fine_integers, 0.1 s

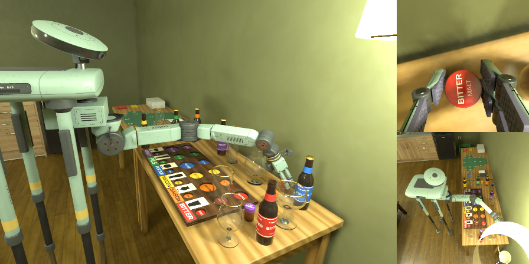R 987 -231 54, 53 -6 -84, -11 -99 0, 43. Base. Camera 310 -991 602, 29 90 -33, 95 -30 2
98719,-23110,5355,29802,-1671,8640,4304,0,0,0

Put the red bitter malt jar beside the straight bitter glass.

98721,-23109,5376,29802,-1667,8635,2788,-2,0,0
